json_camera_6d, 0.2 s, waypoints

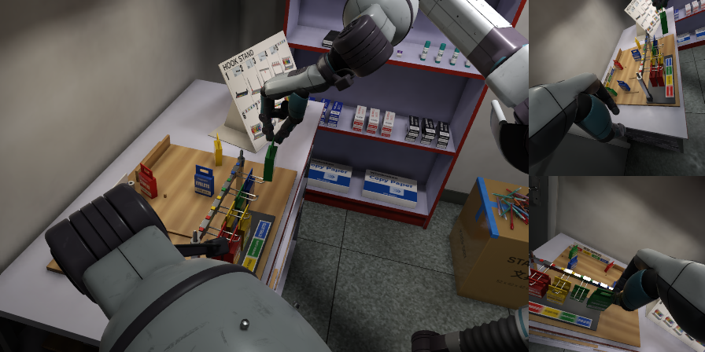R 24 -89 879, -18 79 58, -91 -36 20, 0, tips 21 51 153, 25 68 155, 9 55 79. L -175 163 596, -8 79 60, 34 59 -73, 11, tips 21 -36 153, 23 -81 155, 9 -54 93. Base. Camera 756, 8 -79 -60
{"right": {"position": [0.024, -0.089, 0.879], "rotation": [-0.370, 0.495, -0.786, -0.911, -0.357, 0.204], "gripper": 0.000, "thumb": [0.021, 0.051, 0.153], "index": [0.025, 0.068, 0.155], "middle": [0.009, 0.055, 0.079]}, "left": {"position": [-0.175, 0.163, 0.596], "rotation": [0.936, -0.150, 0.319, 0.344, 0.590, -0.730], "gripper": 0.011, "thumb": [0.021, -0.036, 0.153], "index": [0.023, -0.081, 0.155], "middle": [0.009, -0.054, 0.093]}, "base": [0.000, 0.000, 0.000]}

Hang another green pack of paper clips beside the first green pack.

{"right": {"position": [0.029, -0.045, 0.856], "rotation": [-0.398, 0.486, -0.778, -0.899, -0.373, 0.227], "gripper": 0.000, "thumb": [0.022, 0.058, 0.151], "index": [0.026, 0.060, 0.152], "middle": [0.009, 0.056, 0.079]}, "left": {"position": [-0.175, 0.164, 0.597], "rotation": [0.936, -0.150, 0.319, 0.344, 0.591, -0.730], "gripper": 0.012, "thumb": [0.022, -0.035, 0.153], "index": [0.023, -0.081, 0.155], "middle": [0.009, -0.054, 0.093]}, "base": [0.000, 0.000, 0.000]}
